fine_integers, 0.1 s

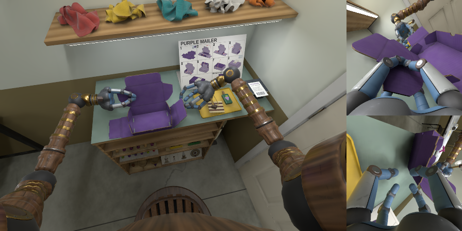R 644 -151 928, 0 77 -63, 53 54 66, 50, tips 0 -35 179, 34 0 179, 0 35 179, -35 0 179. L 669 142 979, 2 -100 -10, -99 -3 10, 0, tips 0 6 177, 12 4 180, 7 -11 178, -6 -9 174. Base. Head -7 57. Camera 106 -9 1642, 53 -7 -84, -13 -99 0
64365,-15142,92759,-7236,-25401,-12037,4986,0,-3472,17897,3436,-46,17911,11,3474,17914,-3482,42,17906,66931,14210,97931,13465,-11857,11025,0,0,649,17718,1228,417,17975,675,-1103,17779,-600,-877,17392,0,0,0,-1279,9984

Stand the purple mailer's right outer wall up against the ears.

64359,-15144,92767,-7234,-25406,-12037,4968,0,-3475,17895,3449,-31,17911,-27,3472,17907,-3489,46,17901,66757,14261,97534,13810,-11102,10267,47,0,-1970,15788,-3053,-74,14378,-44,2774,14586,2434,7,14818,-1,7,1,-1271,9983
